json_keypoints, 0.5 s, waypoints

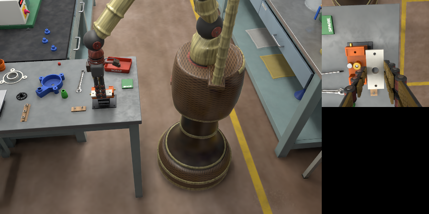R 508 322 980, 2 2 -100, -22 97 1, 38. Base. Camera 140 1290 1974, 6 -67 -74, -99 -11 2
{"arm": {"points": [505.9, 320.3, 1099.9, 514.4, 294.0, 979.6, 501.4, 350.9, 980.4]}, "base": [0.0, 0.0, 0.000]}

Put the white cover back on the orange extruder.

{"arm": {"points": [516.1, 273.2, 1084.6, 523.9, 248.8, 964.4, 512.2, 300.1, 964.8]}, "base": [0.0, 0.1, 0.000]}
